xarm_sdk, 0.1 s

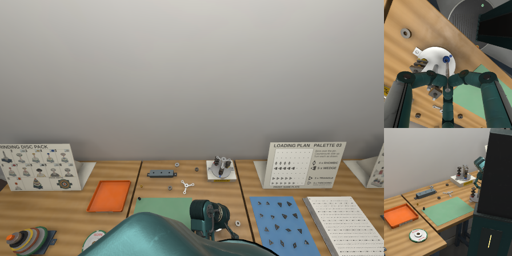R 251 105 959, 0 0 -100, -85 52 1, 3, tips 0 -10 135, 8 5 135, -8 5 136. Base. Head 50 46. Camera 81 60 1729, 45 53 -72, 76 -65 0
arm.set_servo_cartesian([251.0, 105.1, 959.2, 179.7, 0.0, -121.4])
arm.set_gripper_position(17)
arm.move_thumb(0.0, -10.3, 135.1)
arm.move_index(8.2, 4.8, 135.3)
arm.move_middle(-8.3, 4.8, 135.5)
base.move(0.0, 0.0, 0.0)
head.move(49.8, 46.0)

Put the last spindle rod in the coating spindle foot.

arm.set_servo_cartesian([252.1, 103.4, 955.0, 179.9, -0.1, -121.6])
arm.set_gripper_position(0)
arm.move_thumb(0.0, -2.8, 129.5)
arm.move_index(-2.6, -2.2, 125.6)
arm.move_middle(3.7, -3.2, 124.5)
head.move(49.7, 46.0)
